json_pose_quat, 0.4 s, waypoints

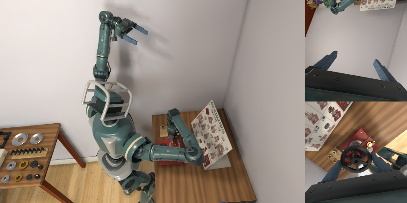R 335 -215 1038, 1 0 -100, -94 -34 0, 89. L 346 19 1670, 33 -86 -39, 91 40 -10, 110. Base. Camera -203 -772 2212, 39 55 -73, 74 -66 -10
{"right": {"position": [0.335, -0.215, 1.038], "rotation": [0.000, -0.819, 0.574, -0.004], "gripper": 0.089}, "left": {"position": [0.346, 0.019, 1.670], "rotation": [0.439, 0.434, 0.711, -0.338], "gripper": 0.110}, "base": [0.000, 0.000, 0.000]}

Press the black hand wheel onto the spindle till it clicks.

{"right": {"position": [0.335, -0.214, 1.030], "gripper": 0.079}, "left": {"position": [0.346, 0.018, 1.670]}}
